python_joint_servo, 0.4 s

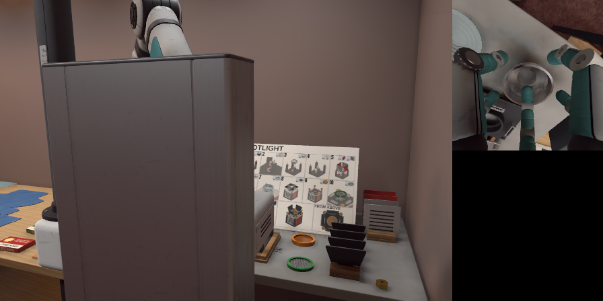R joints -47 37 113 -1 30 -18, 386 355 845, 1 0 -100, 41 91 0, 60, tips 0 -55 147, 52 -17 146, 33 44 147, -3 4 144, -52 -17 146. Torso joints 703. Base. Camera -491 -257 1262, 92 35 -17, 36 -93 -1
arm.servo_j([-0.829, 0.646, 1.972, -0.009, 0.519, -0.316])
arm.gripper.move(0.060)
arm.move_thumb(0.000, -0.055, 0.147)
arm.move_index(0.052, -0.017, 0.146)
arm.move_middle(0.033, 0.044, 0.147)
arm.move_ring(-0.003, 0.004, 0.144)
arm.move_little(-0.052, -0.017, 0.146)
torso.move(0.703)
base.move(0.000, 0.000, 0.000)

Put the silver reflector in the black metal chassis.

arm.servo_j([-0.829, 0.659, 1.971, -0.009, 0.507, -0.316])
arm.move_index(0.053, -0.017, 0.146)
arm.move_middle(0.032, 0.044, 0.147)
arm.move_ring(-0.004, 0.004, 0.145)
arm.move_little(-0.051, -0.017, 0.147)
